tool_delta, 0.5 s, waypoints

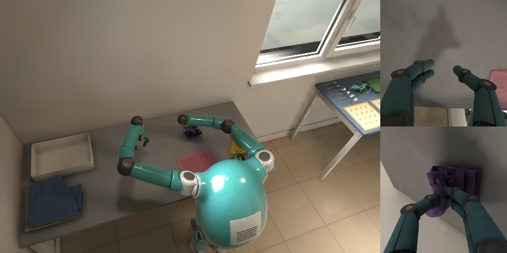R 124 1500 1272, 36 83 42, -73 53 -42, 0, tips 0 -12 145, 12 4 147, -12 4 146. L -229 1418 1029, 0 100 -1, 94 0 34, 36, tips 0 27 145, 12 -26 146, -12 -26 147. Base. Camera 1567, 5 76 65, 100 -7 0

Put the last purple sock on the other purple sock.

R503520503507500497500t500531482i500476486m500477487 L500500500500500500501t500500500i500500500m500500500 B500500500
